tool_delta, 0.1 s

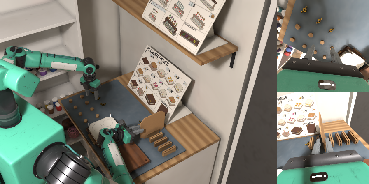R 13 1267 1214, 80 26 53, 55 0 -83, 19. L -261 1252 1463, 0 100 0, 84 0 -54, 55. Base. Camera 1366, 0 64 77, 100 0 0

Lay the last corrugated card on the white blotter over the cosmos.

R499501501500500500483 L500500500500500500500 B500500500
